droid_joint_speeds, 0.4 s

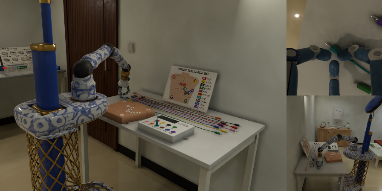R joints -27 70 -7 57 27 47 105, 630 313 28, 4 27 -96, -12 -95 -27, 12, tips 0 -14 132, 12 7 133, -12 7 133. Torso joints 591. Base. Camera -717 -1221 614, 70 66 -28, 69 -72 3

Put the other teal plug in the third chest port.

[0.00, 0.11, 0.00, -0.11, 0.00, 0.01, 0.01, 0.91, 0.000, 0.000, 0.000, 0.000, 0.000, 0.000, 0.000, 0.000, 0.000, 0.000, 0.000, 0.000, 0.000]
